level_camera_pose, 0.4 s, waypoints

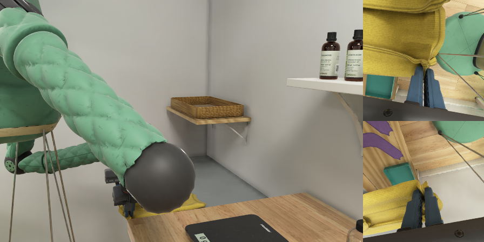R -185 529 1061, -14 90 40, -95 0 -32, 6. L -233 529 1174, 4 99 -13, -95 0 -32, 4. Base. Camera 1360, 0 18 98, 100 0 0
R454632515486590540405500468006 L442632543504599487405500468004 B500500500

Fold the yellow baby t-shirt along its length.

R450632514486590540405500468006 L438632542504599487405500469000
